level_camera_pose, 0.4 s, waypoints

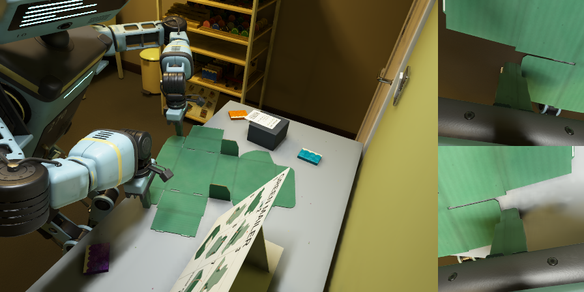R -157 692 605, 9 100 -3, -17 -1 -99, 0. L -97 698 954, 8 100 -1, -17 1 -99, 0. Base. Camera 705, 4 62 79, 100 -7 0
R461673401509600497483499401000 L476674488508600499483501401000 B500500500

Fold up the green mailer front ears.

R461674403509600498484500401000 L476674488508600499483500401000 B500501500
